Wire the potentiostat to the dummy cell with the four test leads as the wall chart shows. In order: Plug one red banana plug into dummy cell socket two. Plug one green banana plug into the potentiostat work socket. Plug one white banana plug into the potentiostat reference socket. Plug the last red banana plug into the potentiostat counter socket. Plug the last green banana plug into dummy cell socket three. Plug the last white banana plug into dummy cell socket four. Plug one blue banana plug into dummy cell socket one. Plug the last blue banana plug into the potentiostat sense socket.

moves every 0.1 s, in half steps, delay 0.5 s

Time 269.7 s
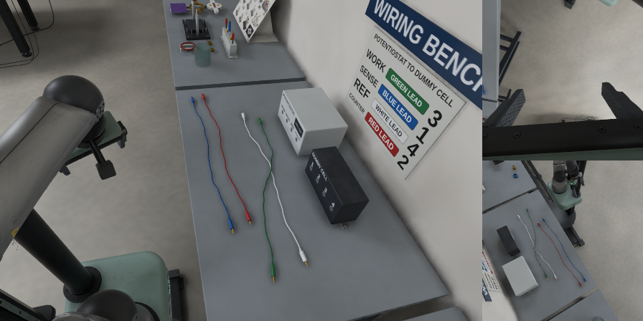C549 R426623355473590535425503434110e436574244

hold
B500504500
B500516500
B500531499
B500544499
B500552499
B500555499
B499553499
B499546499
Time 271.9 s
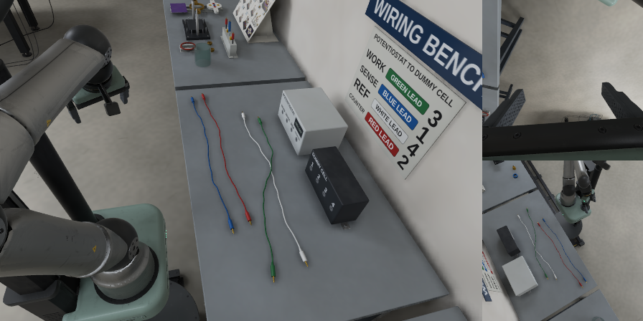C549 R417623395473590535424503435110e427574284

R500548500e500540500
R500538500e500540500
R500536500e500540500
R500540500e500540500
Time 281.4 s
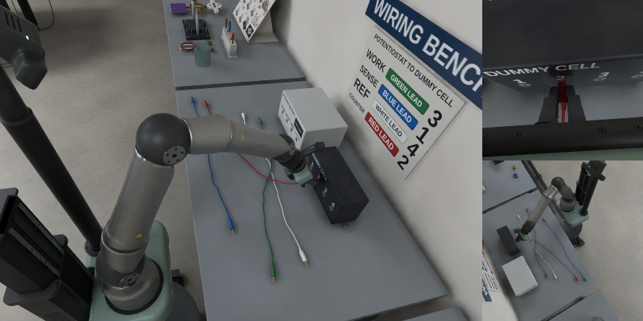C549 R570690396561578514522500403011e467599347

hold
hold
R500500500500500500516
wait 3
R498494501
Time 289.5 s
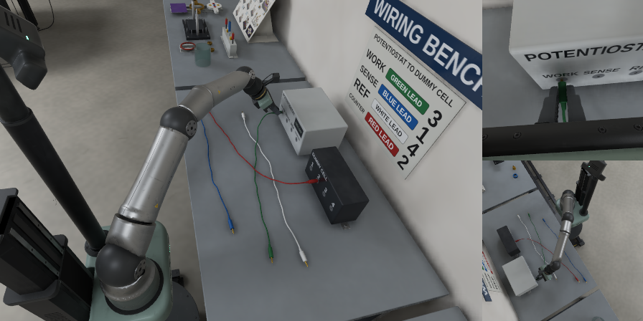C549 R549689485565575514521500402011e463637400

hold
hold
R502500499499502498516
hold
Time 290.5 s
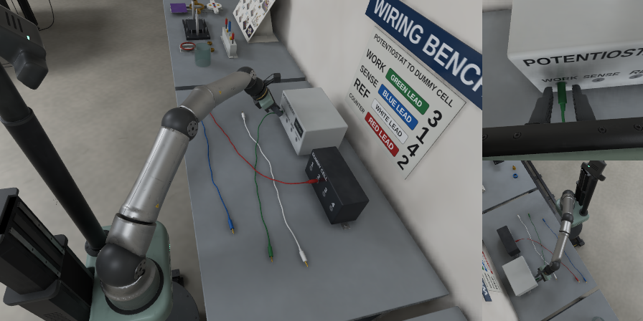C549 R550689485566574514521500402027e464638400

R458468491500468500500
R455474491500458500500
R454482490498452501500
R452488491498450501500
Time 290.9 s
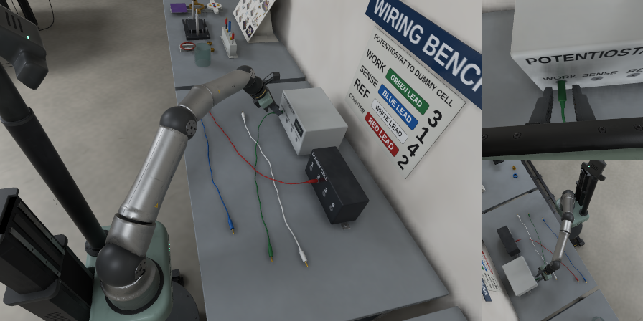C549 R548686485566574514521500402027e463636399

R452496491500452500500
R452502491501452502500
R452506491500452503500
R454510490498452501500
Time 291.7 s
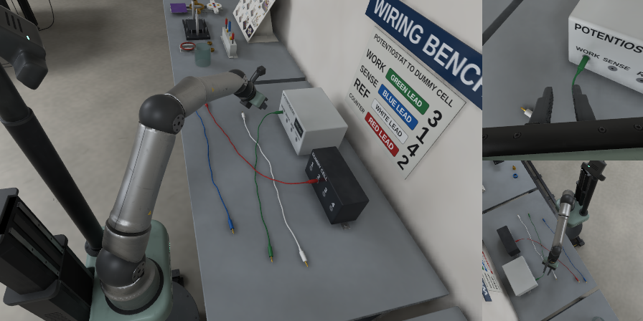C549 R529678481546574550574500433027e460610375

R477530507498468501500
R489526509501478502500
R497516505501488502500
R498506504
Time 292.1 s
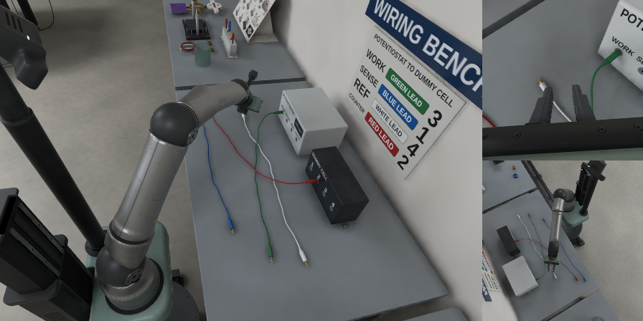C549 R518682479525574563593499464027e470608364

R498502501498498501500
R500500500
hold
hold
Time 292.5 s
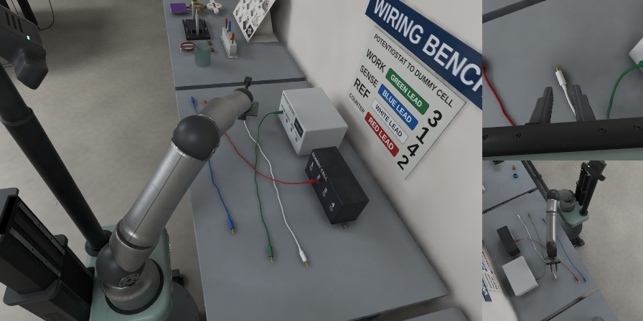C549 R513688480509574567599499488027e482612361

R503514516
R505530533
R504542539
R503542534
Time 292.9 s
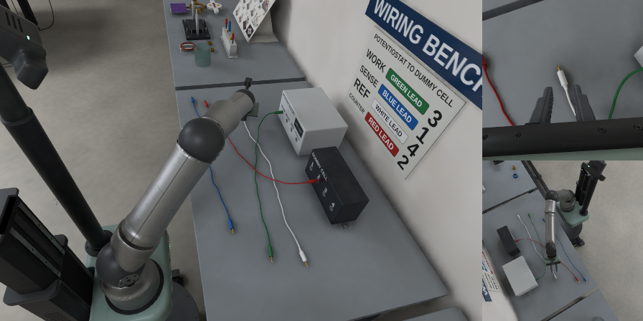C549 R513689481506575566600500491027e483613361

R504534526
R502522514
R501512504
hold
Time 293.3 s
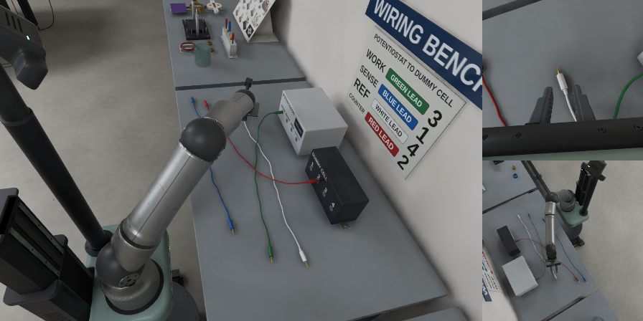C549 R513692484506575566600500491027e484616365

hold
hold
R500500500500500500473
hold
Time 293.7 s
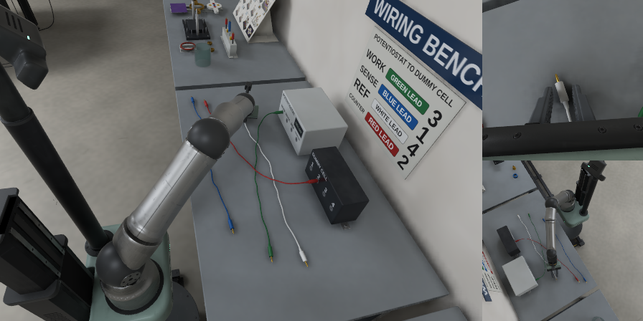C549 R514700490506575566600500491027e486621371

hold
hold
R503490497500502500500
R505472493500506500500
R510456484500518500500
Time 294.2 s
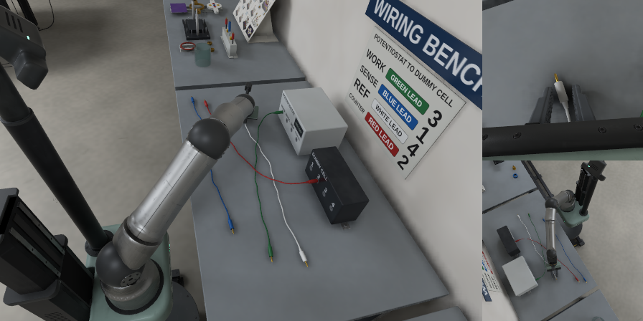C549 R514700490506575566600500491025e486622371

R519450473500532500500
R525452462500542500500
R531458450500550500500
R535466443499556498500
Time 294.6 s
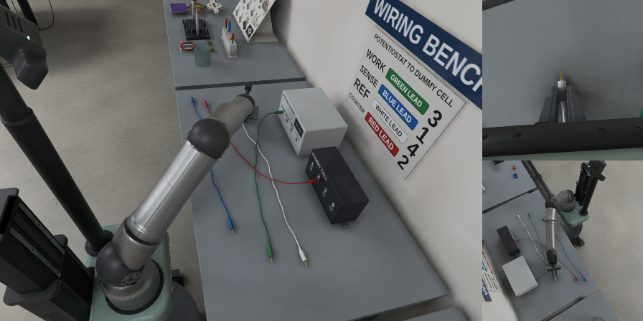C549 R514699490507575566599500490011e486621371

R538476440499556498500
R543488439500556500500
R547496438500556500500
R550506441499556498500
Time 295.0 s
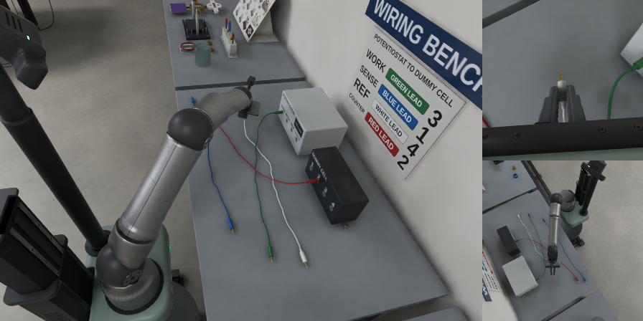C549 R518689484521574563595500468011e474612369

R555512447499556498500
R560518456499552498500
R559522467497546500500
R554522483497534500500
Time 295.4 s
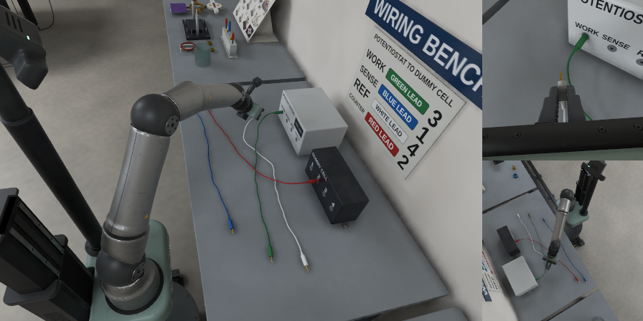C549 R527684471545574550573501432011e456606370

R543518495499520498500
R528512499
R511506501500502500500
hold
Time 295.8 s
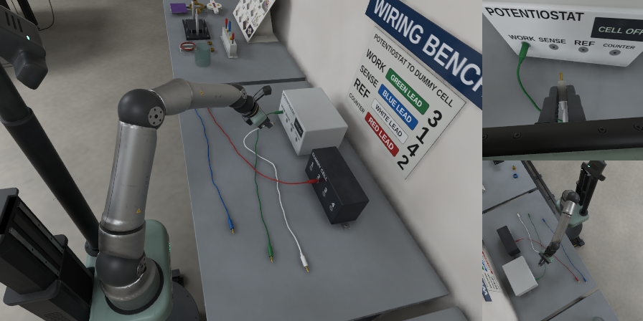C549 R539685459561574527539501408011e449609378

hold
hold
R510498502502500499500
R518496506
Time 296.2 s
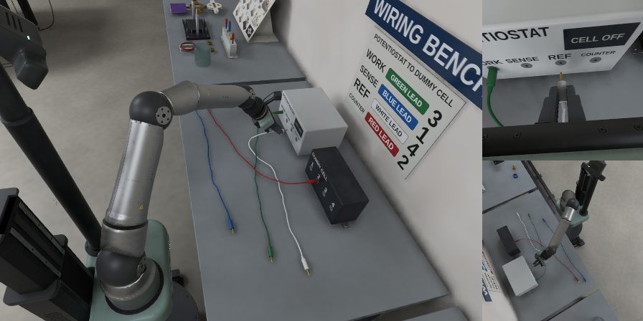C549 R548689457565574515522500403011e452616386

R521500506
R520504504
R518502503
R518500503
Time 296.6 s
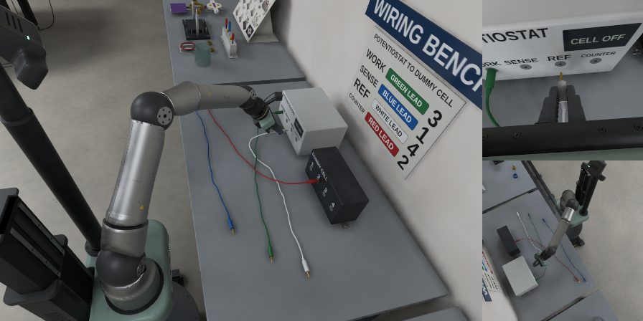C549 R548689457565574515522500402011e452616386

R521500506
R521500506
R526500506500500497500
R528500505
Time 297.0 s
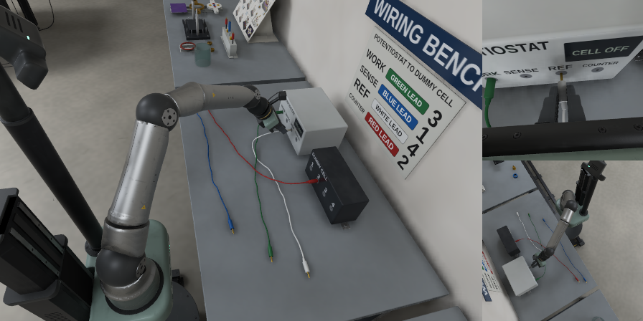C549 R553689458566574515522500402011e455618387

R515500503
R510500502
R508500501
R508500501
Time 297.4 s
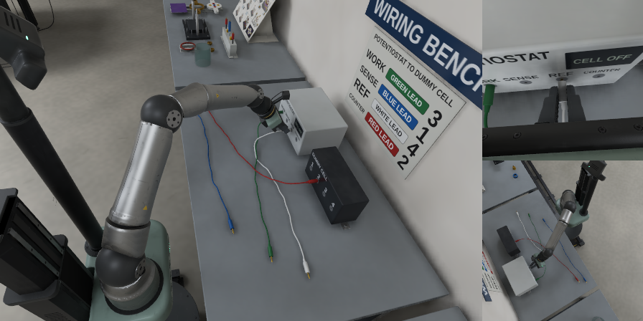C549 R555689458565575514522500402011e457619387

hold
hold
R500500500500500500500
hold
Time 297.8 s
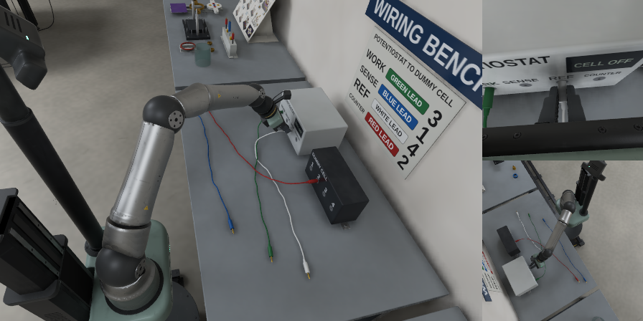C549 R556689459565575514522500402011e458619388

hold
hold
R500502500500500500516
hold
hold
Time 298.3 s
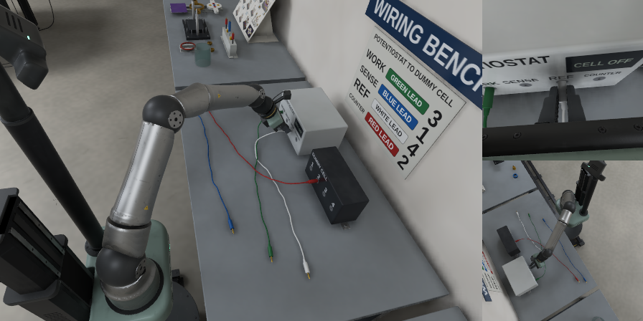C549 R556689459565575514522500402011e458619387

hold
R497492500
R490478501500500497500
R474466504502496496500
R449460515502484499500
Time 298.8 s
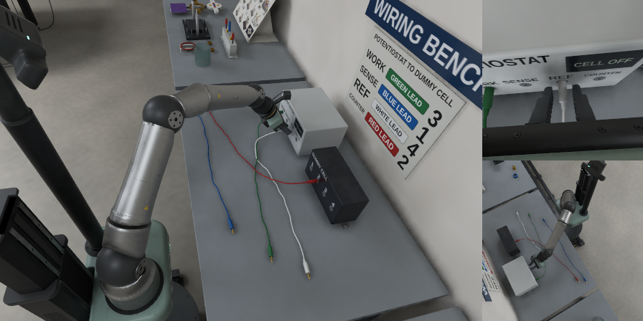C549 R556690459565575515522500402027e458619387

R426458524500470500500
R410468536498458501500
R403478544498450501500
R405486546500448500500
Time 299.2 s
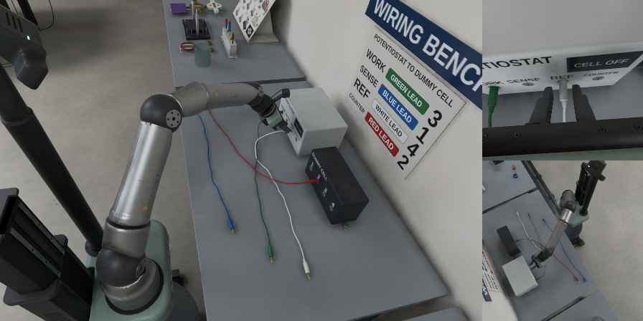C549 R554686459566574515522500403027e456618387

R406492547500450500500
R410498546500450500500
R412502545501448502500
R412506545500448503500
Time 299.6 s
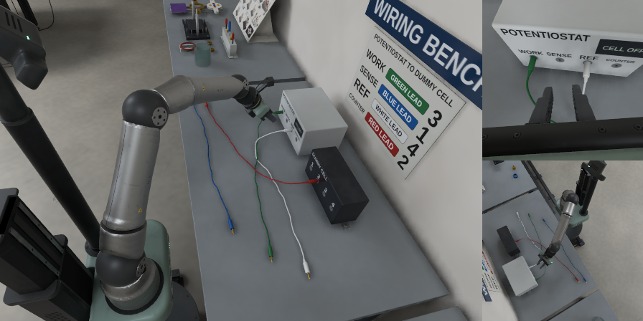C549 R536679465560574531547500412027e450610379

R413510546498448501500
R413512546500448500500
R412514548501450502500
R408520550500450503500
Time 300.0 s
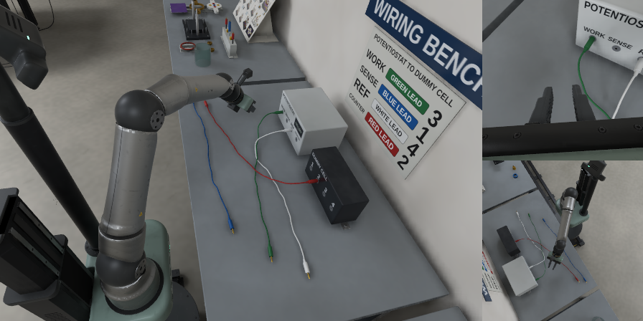C549 R515677476543574552577499437027e450604370

R413526552498450501500
R423530548500458500500
R439532542501468502500
R461528531501476502500
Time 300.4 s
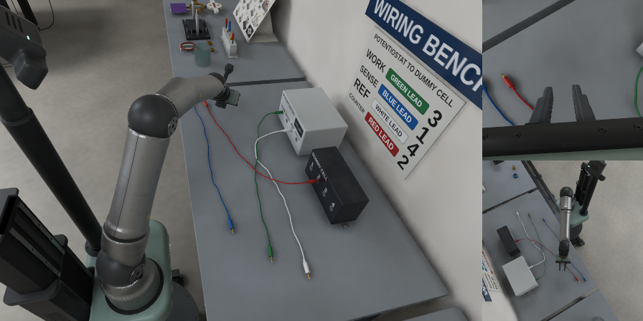C549 R496679486519574564596499472027e458604367

R482522519501486502500
R492510509500494500500
hold
hold
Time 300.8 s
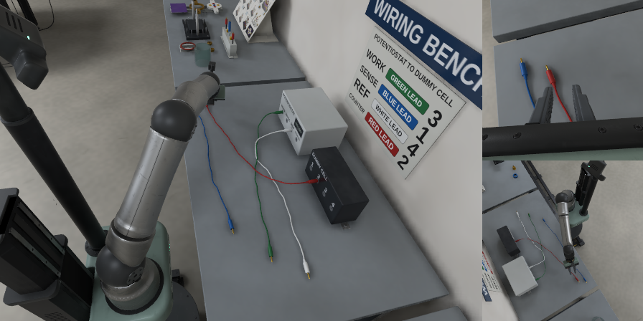C549 R477685497497575567600499506027e467611372

R502502499
hold
hold
hold
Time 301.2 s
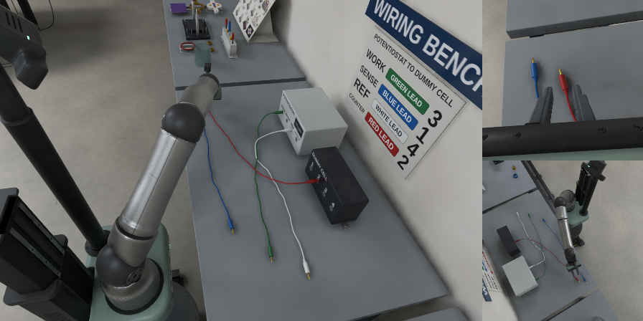C549 R473689501490574566599499515027e471616376

R500502500
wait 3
R499514511
R498530525
R498542531
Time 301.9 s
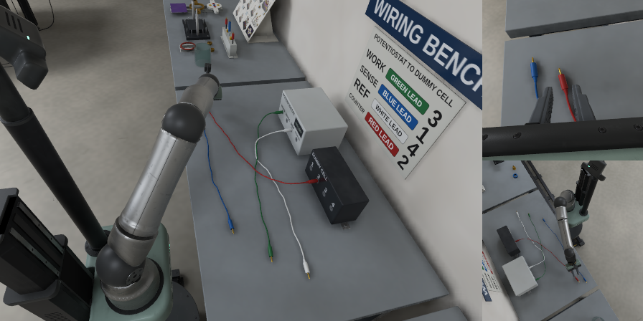C549 R473689500490574566599500515027e472616376

R497542527
R499532520
R499522511
R498510504
hold
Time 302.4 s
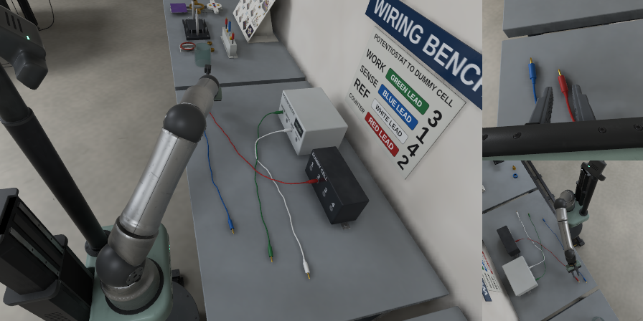C549 R473693503490574566599500515027e472618379

hold
hold
hold
R500498500
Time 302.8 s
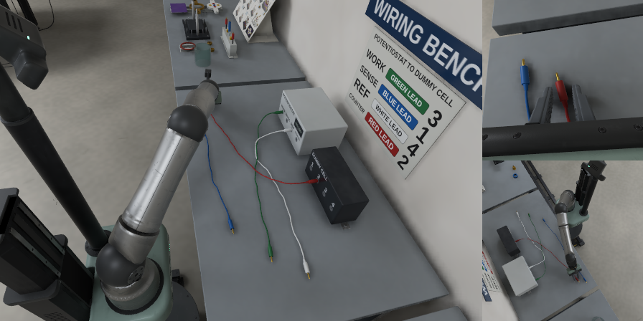C549 R472700508490574566599500515027e472624385

hold
R500498500
hold
hold
R500500500500500500473
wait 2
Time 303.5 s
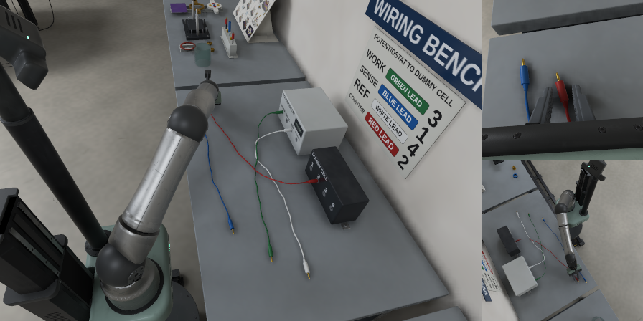C549 R472700508490574566599500515027e472624385

hold
R502498499
R509484492500502500500
R518468484500508500500
R535456467500518500500
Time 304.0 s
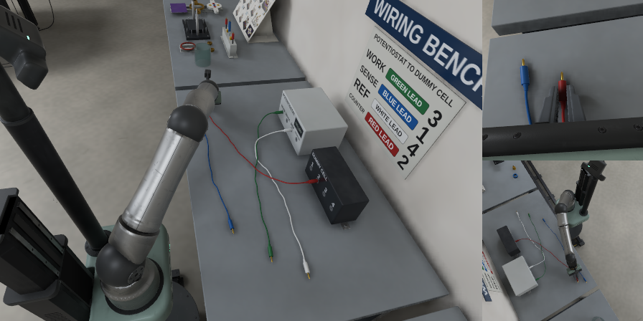C549 R472700508490574566599500515011e472624385

R552452450500530500500
R567456434500540500500
R576464423498546501500
R582472418498552501500
R581480419499552498500
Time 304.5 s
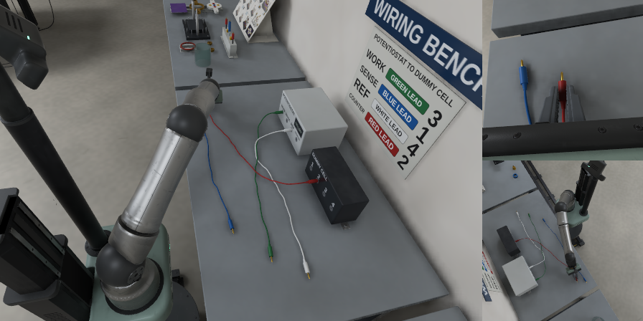C549 R475696506492574567599500512010e472621382

R579488423499552498500
R581492422500554500500
R581494422500554500500
R582498424499554498500
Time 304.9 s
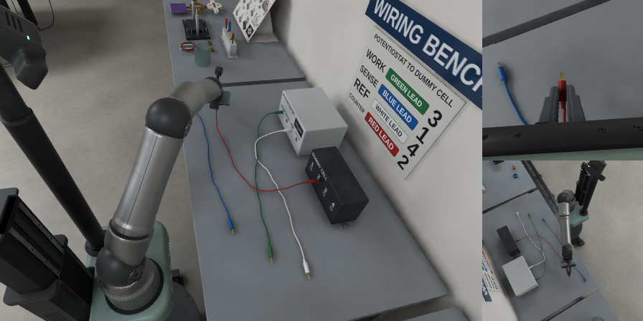C549 R489687492511574566599500484010e463609372

R585502424499552498500
R586506423499552498500
R593512424497552500500
R596516430497550500500
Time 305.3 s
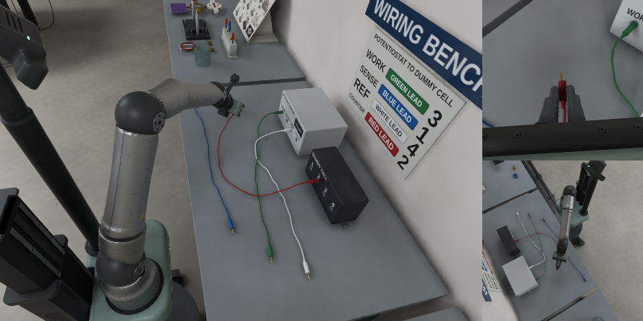C549 R507683474536574557584501446010e450602367

R589518444499542498500
R577518460500532500500
R558516481500520500500
R542514493499510498500
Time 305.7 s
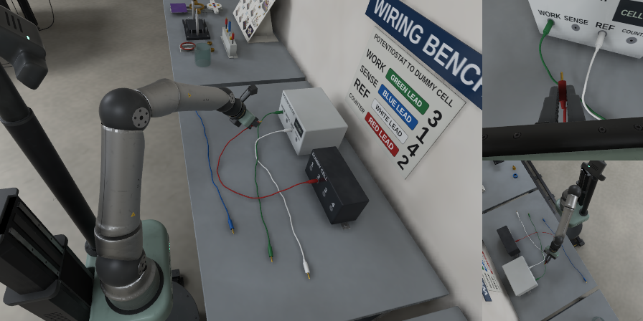C549 R526683456555574538556501417010e443602369

R518508500
R506502500
hold
hold
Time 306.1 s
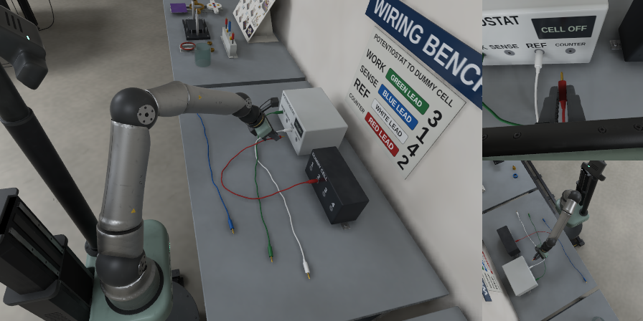C549 R545687444564575518526500404010e446608377

R510498502502498499500
R518496506
R521500506
R521504506
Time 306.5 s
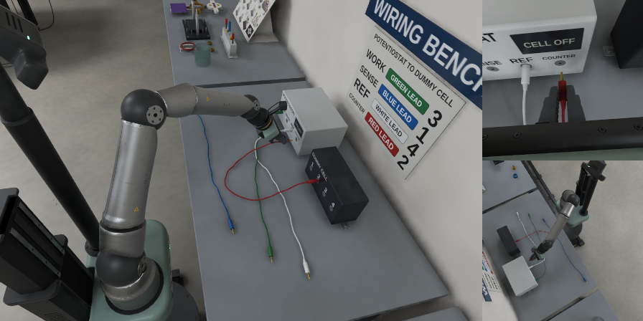C549 R551689443565574515522500402010e449611380

R518502506
R517500504
R520498504
R522498504
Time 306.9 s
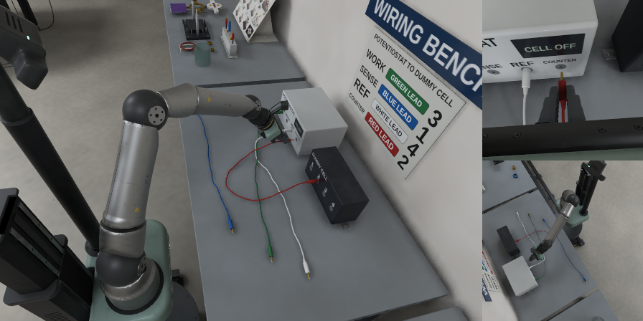C549 R553689444566574515523500403010e450611380

R524498506
R526500506
R513498502
R507500502
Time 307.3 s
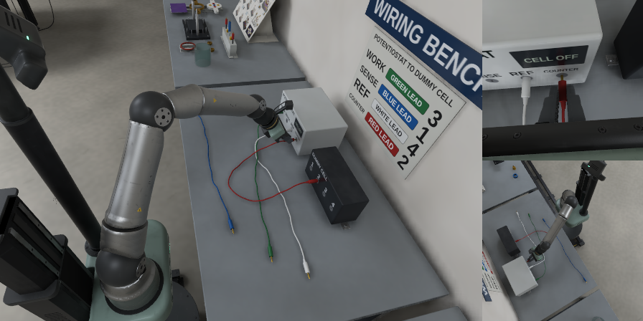C549 R556689445565574515523500403010e453613381

R504498502
hold
R506498500
hold
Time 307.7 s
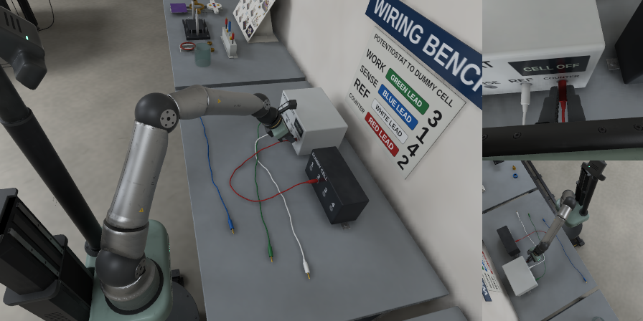C549 R558689445564575515523500403010e456614382

R500500500500500500500
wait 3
R500500500500500500517
hold
hold
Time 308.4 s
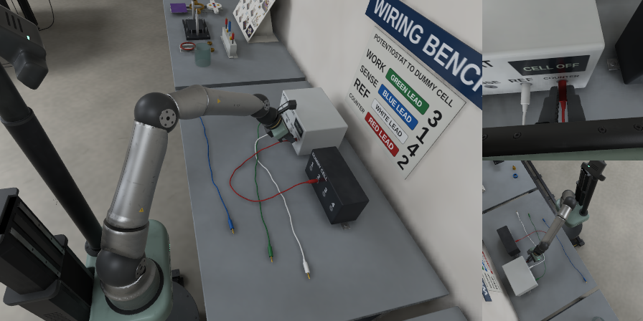C549 R558689445565575515523500403010e455613382

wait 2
R495486494500500497500
R487470488
R476460466502508499500
R467460441501520502500
R461466415500532503500
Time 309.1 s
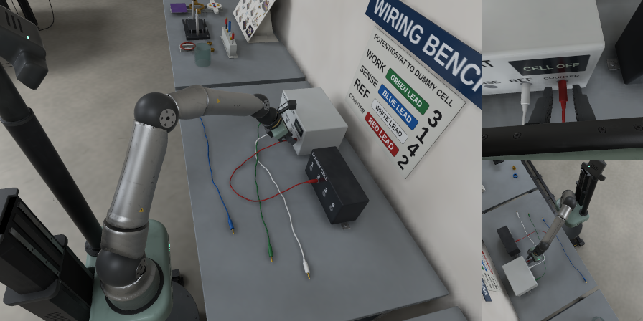C549 R558689445565575515523500403027e455613382

R461474397498542504500
R461482385498548504500
R463492381500552503500
R466498381500552503500
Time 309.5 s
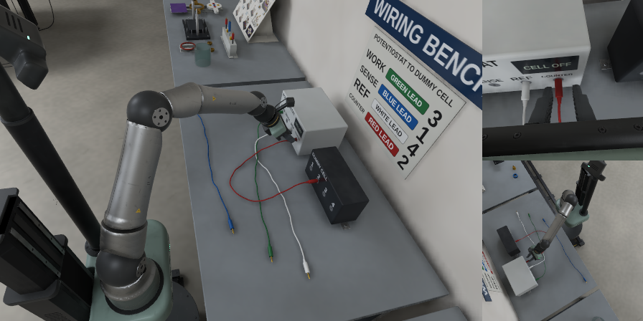C549 R556683441566574514521500402027e451610378

R469502384498552504500
R470506386498554504500
R468508387500554503500
R469512384500554503500
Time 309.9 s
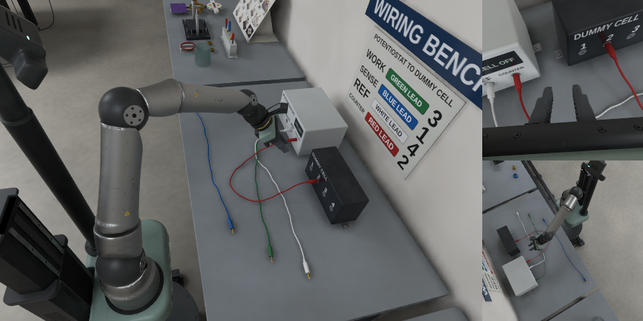C549 R547677419566575495491501400027e441603370

R470516383501554504500
R471520385503552503500e501496492
R474524385501550502500e503498495
R478528398501542502500e509500498
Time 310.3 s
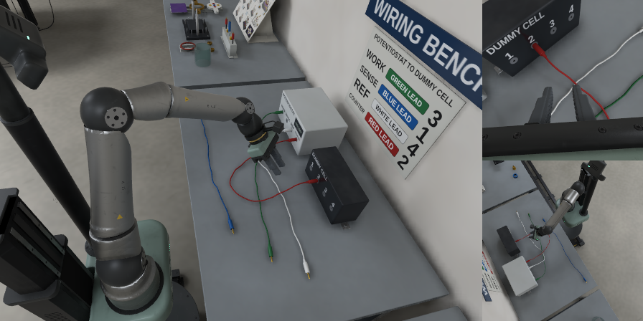C549 R540677394557577470453500412027e436600364

R484528414501534502500e511502501
R490526440501524502500
R497524460498516501500
R499516480498508501500
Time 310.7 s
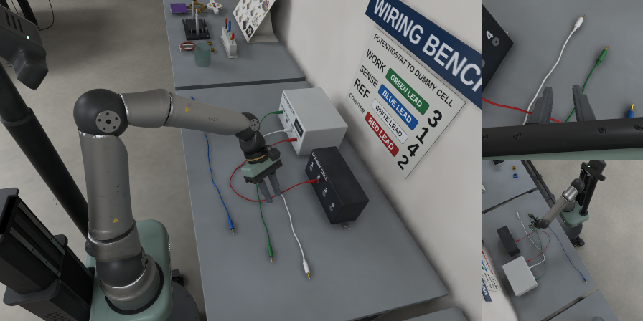C549 R533681368539579452422501437027e435598360

hold
hold
R500500500
R502500499
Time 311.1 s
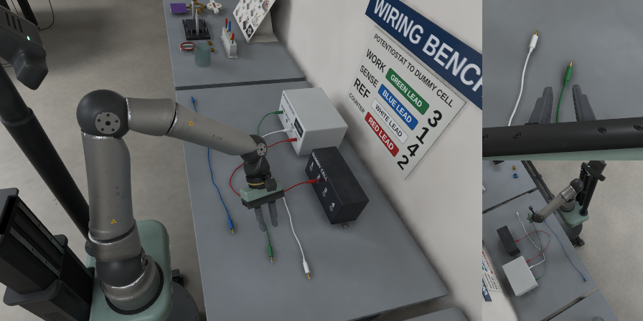C549 R529687349525580445408501460027e438598360

R504510489
R509526477
R512538471
R510544472
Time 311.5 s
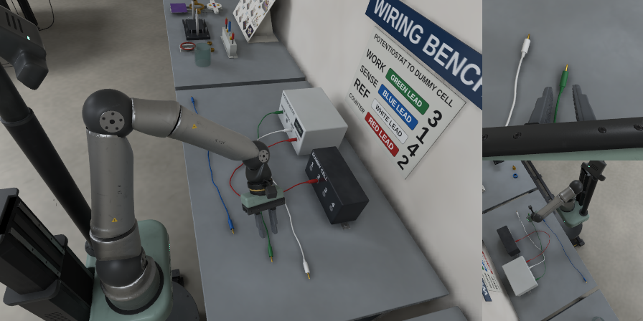C549 R529689346522579443407500463027e439599362

R507536478
R504524486
R502512496
R502504499
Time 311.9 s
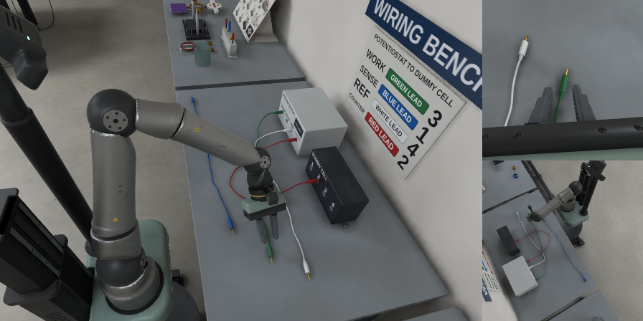C549 R530693343522579443407500463027e440599363

hold
hold
R500500500500500500472
hold
